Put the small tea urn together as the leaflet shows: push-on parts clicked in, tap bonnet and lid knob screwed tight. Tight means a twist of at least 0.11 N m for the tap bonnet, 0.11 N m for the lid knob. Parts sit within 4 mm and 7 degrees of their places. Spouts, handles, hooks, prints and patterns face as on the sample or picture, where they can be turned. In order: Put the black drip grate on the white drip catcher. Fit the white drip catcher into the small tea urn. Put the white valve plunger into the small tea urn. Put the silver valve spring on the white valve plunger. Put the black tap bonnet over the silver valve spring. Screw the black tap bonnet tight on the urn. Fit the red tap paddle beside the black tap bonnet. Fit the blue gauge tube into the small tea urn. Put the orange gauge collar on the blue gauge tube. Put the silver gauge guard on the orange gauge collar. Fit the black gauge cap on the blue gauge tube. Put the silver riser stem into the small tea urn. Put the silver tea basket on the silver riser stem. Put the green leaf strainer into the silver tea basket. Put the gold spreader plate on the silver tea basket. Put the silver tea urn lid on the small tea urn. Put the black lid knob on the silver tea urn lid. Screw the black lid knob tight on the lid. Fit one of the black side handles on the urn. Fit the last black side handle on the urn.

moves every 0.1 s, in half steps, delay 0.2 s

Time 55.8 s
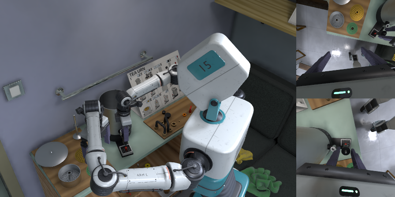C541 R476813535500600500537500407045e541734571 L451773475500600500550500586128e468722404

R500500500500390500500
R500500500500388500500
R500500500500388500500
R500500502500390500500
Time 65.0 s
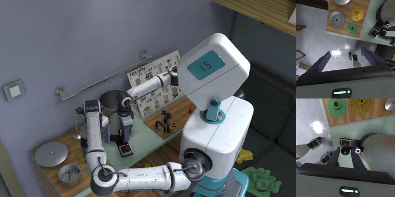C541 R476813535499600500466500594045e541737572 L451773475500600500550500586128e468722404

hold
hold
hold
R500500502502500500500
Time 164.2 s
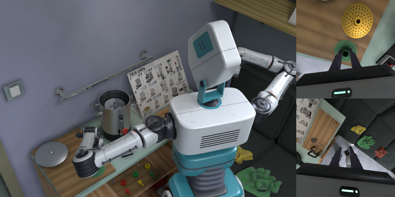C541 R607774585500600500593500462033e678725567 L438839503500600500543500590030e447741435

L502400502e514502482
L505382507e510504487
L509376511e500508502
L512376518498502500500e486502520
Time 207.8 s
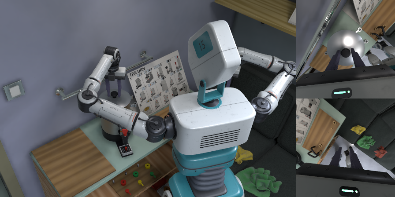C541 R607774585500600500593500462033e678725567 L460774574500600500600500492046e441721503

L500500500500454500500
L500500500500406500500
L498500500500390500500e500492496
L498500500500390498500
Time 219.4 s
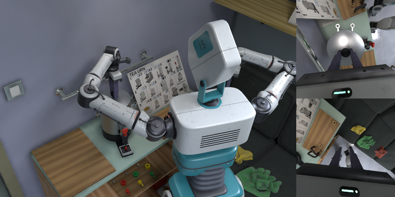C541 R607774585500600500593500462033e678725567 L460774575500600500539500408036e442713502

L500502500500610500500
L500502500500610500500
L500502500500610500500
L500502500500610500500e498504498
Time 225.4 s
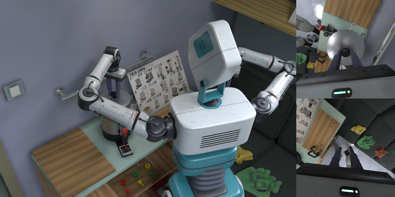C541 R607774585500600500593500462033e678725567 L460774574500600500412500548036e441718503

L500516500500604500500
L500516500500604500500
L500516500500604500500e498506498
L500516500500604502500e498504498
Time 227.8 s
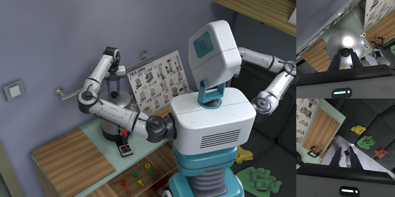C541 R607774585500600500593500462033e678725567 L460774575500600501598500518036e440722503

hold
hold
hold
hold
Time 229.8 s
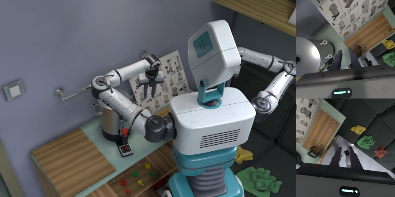C541 R607774585500600500593500462033e678725567 L510785584495598520598501520030e452719523

L583582478508498501500e545526550
L571588482508498501500e549536548
L550588488508498501500e538542537
L529580491508498499500
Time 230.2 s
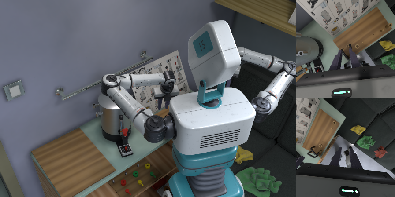C541 R607774585500600500593500462033e678725567 L528802579493596526598501522030e462725535

L512558499
L504536504
L498516504
L498504500500500500500
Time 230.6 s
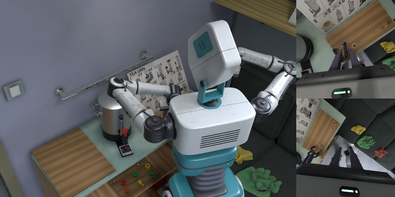C541 R607774585500600500593500462033e678725567 L534818578493595530597500523030e468733540

hold
hold
hold
hold
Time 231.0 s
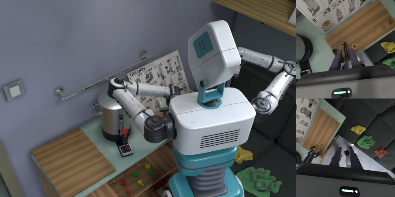C541 R607774585500600500593500462033e678725567 L534819578493595530597500523030e468735541

hold
L500514504
L499528508
L499532510
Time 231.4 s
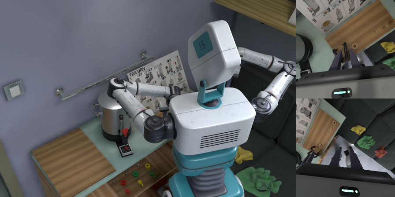C541 R607774585500600500593500462033e678725567 L534819578493595530597500523030e468735541

L499526510
L500514504
L500504500502500500500
hold
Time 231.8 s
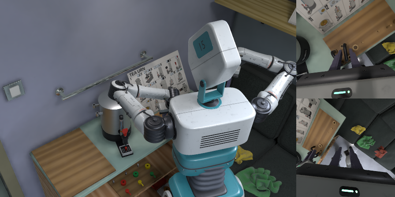C541 R607774585500600500593500462033e678725567 L534825580493595530597500523030e469738541

L500500500500500500470
hold
hold
hold
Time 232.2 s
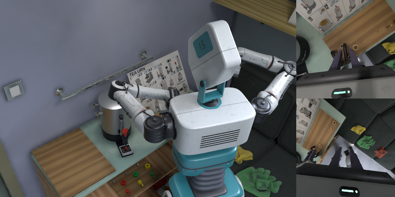C541 R607774585500600500593500462033e678725567 L534825580493595530597500523030e469738541

hold
hold
hold
hold
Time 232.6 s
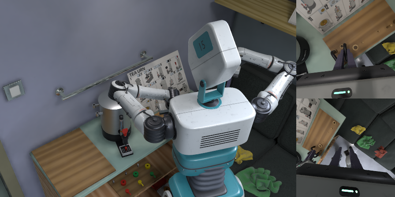C541 R607774585500600500593500462033e678725567 L534825580493595530597500523013e469738541

L500482500
L500460500
L498428500
L494402499500498500500
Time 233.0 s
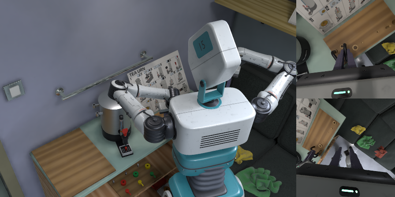C541 R607774585500600500593500462033e678725567 L534823580493595530597500523013e469738541

L486386498500496500500
L476380495
L464380494498496502500
L453386492498496502500
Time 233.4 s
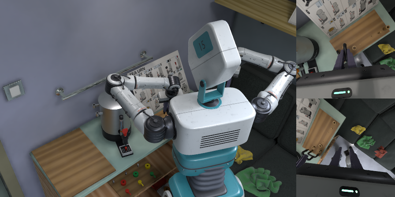C541 R607774585500600500593500462033e678725567 L532801580493595531597499525013e466727538

L438392493500496500500e460450445
L425400489500496500500e451460434
L413412486500496500500e452474430
L403424487500496502500
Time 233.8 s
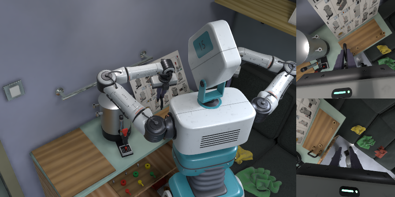C541 R607774585500600500593500462033e678725567 L520776578492595530596499527013e458715528

L395434486500496502500
L389444483498494500500
L383454482
L379462482500496502500
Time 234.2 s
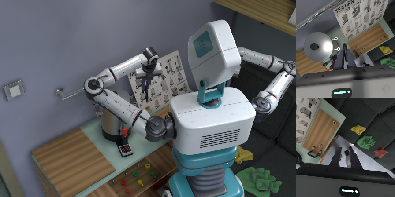C541 R607774585500600500593500462033e678725567 L498759575491595530596499530013e447712512

L377472482e472518428
L377478482500496502500e478518433
L377486484500496502500e483522442
L375500481500496502500
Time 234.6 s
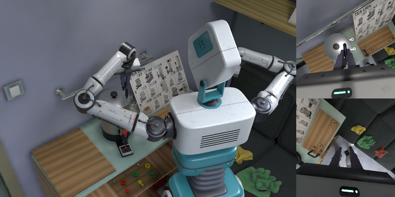C541 R607774585500600500593500462033e678725567 L472752571491595529595499532013e439716495

L381522482500496502500
L389546483500494502500
L417574488500494502500
L447588492500496502500
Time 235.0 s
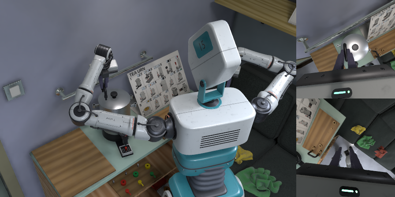C541 R607774585500600500593500462033e678725567 L445754567490595529594499535013e436722483

L474574497502496502500
L492550499
L500524500
hold
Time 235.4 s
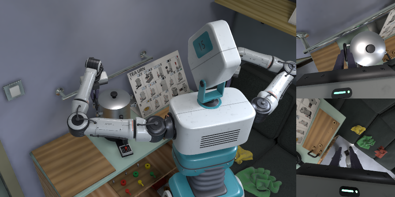C541 R607774585500600500593500462033e678725567 L435770565488595529592500538013e435729475

hold
hold
hold
hold
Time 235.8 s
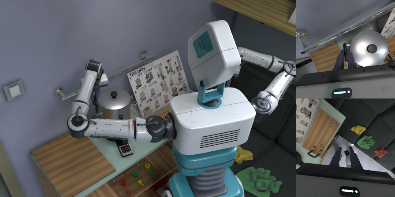C541 R607774585500600500593500462033e678725567 L435772565488595529592500538013e435730474

hold
L500506500
L500510500500502500500
L500510500
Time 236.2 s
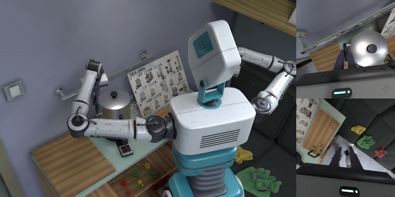C541 R607774585500600500593500462033e678725567 L435772565488595529593500538013e435730474

L500510500
L500510500
L500510500
hold
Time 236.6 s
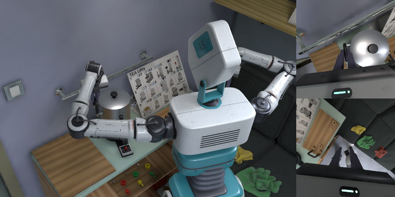C541 R607774585500600500593500462033e678725567 L435775565488595529593500537013e435730474

L500502500
hold
hold
L500510500
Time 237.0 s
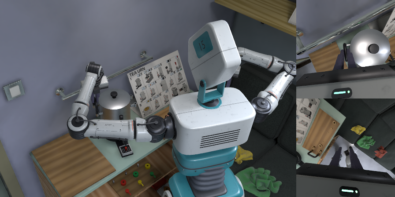C541 R607774585500600500593500462033e678725567 L435776565488595529593500537013e435731473

L500520498
L500522498
L500520500
L500524500
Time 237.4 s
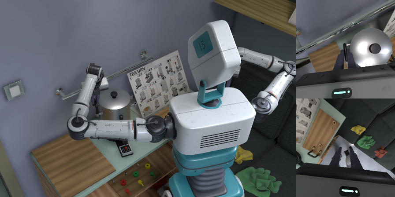C541 R607774585500600500593500462033e678725567 L435778565488595529593500537013e435731473

L500530500
hold
hold
L502530500
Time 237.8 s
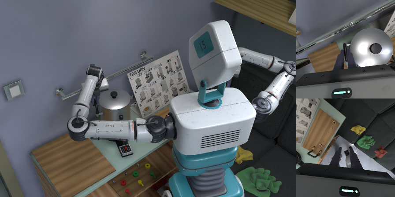C541 R607774585500600500593500462033e678725567 L435779565488594530593500537013e435732472

hold
L502528500
L502522500
L502512500
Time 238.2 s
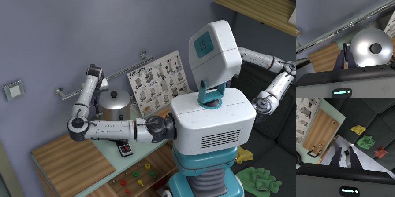C541 R608774585500600500593500462033e678725567 L435779565487594530593500537013e435732472

L502504500
L502496500
hold
L502494500
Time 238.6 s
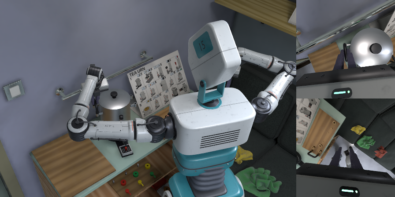C541 R607774585500600500593500462033e678725567 L435779565488595530593500537013e435732472

hold
hold
L500500500500500500500
hold
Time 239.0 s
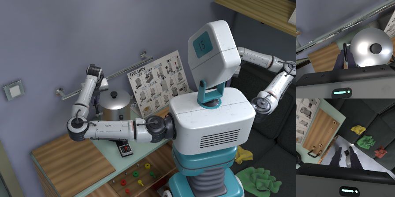C541 R607774585500600500593500462033e678725567 L435779565488595530593500537013e435732472

hold
hold
hold
hold
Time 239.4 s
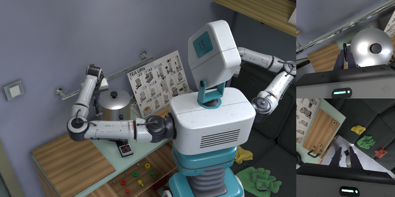C541 R607774585500600500593500462033e678725567 L435779565488595530593500537013e435732472

hold
hold
L500500500500500500510
L500500500500500500508
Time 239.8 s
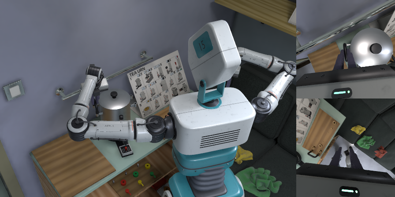C541 R607774585500600500593500462033e678725567 L435779565488595530593500537013e435732472

hold
hold
hold
hold
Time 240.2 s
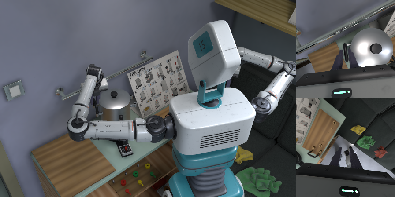C541 R607774585500600500593500462033e678725567 L435779565488595530593500537021e435732472

hold
hold
L502482500498500500500
L504458500496500500500
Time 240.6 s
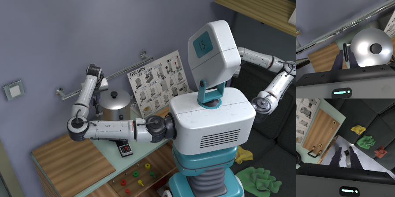C541 R607774585500600500593500462033e678725567 L435779565488595530593500537021e435732472

L519436506498496500500
L539428513500492500500
L572446523500490500500
L601476532500490500509
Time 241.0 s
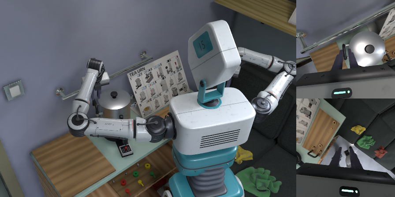C541 R607774585500600500593500462033e678725567 L438768566488595529592500539021e435730476

L615502536500490500500e512474570
L617516534500492500500e516474570
L620522528500492498500
L620524520500492498500
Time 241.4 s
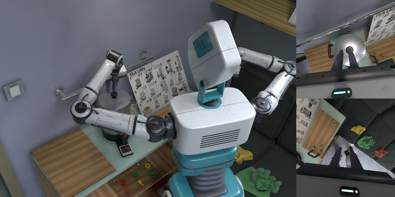C541 R607774585500600500593500462033e678725567 L459764573485595528589501546021e436724489

L621524512500492498500
L622524504500490498500
L622524494500490498500e547480580
L618526486500492498500e553478577
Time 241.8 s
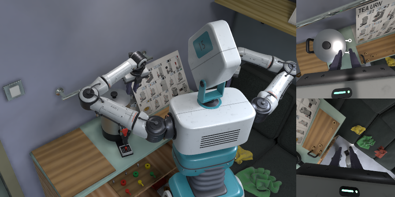C541 R607774585500600500593500462033e678725567 L486769577484595527586500552030e442720506

L613538483500490498500
L603558482500488498500
L584582486500488498500
L566602488500490498500
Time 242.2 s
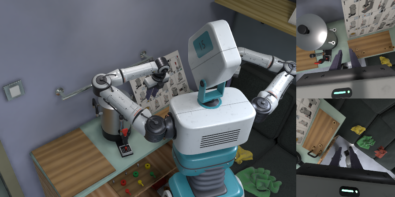C541 R607774585500600500593500462033e678725567 L511777574481595525581500558030e454716524

L545612491500490498500
L531616494500492498500
L517610496500494498500
L506594499500494500500
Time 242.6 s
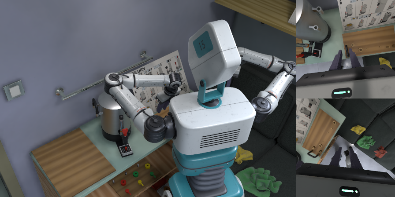C541 R607774585500600500593500462033e678725567 L524799571480595524576500565030e465725537

L502566502
L498540504
L498518502500500498500
hold
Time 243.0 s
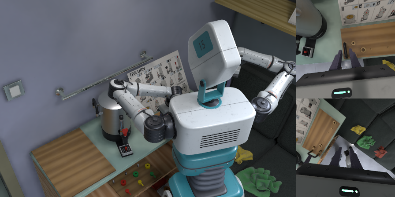C541 R607774585500600500593500462033e678725567 L526818571478595523574501567030e469736541

hold
hold
hold
hold
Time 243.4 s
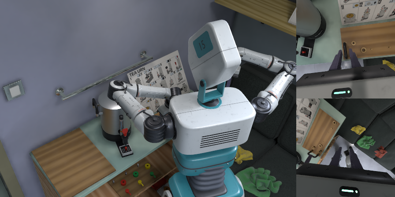C541 R607774585500600500593500462033e678725567 L526819571479595523574500567030e468738540

hold
L496514502
L494528503500502500500
L493530505
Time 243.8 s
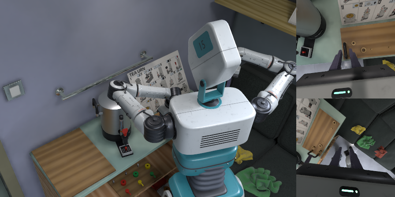C541 R607774585500600500593500462033e678725567 L526819571479595523574500567030e468738540

L493524505
L496514502
hold
hold
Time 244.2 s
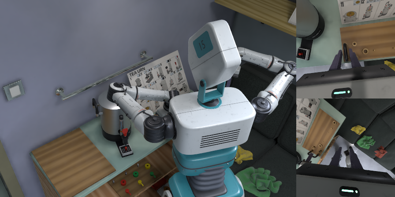C541 R607774585500600500593500462033e678725567 L524825572479595523574500567030e468740540

L500500500500500500471
hold
hold
hold
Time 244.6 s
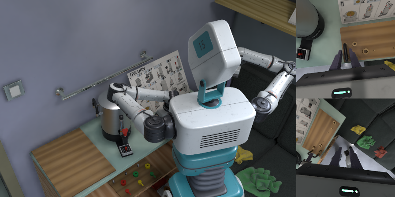C541 R607774585500600500593500462033e678725567 L524825572479595523574500567028e468741540

hold
hold
L502486500
L502468500e496476500
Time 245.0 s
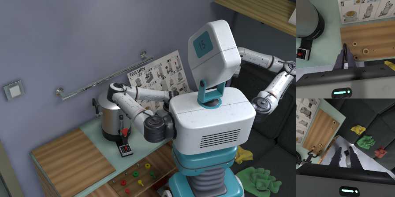C541 R607774585500600500593500462033e678725567 L524825572479595523574500567013e468741540

Re500500500 L500440502500504500500e493458495
L494416503500508500500
L481400508500512500500
L466394512500514500500
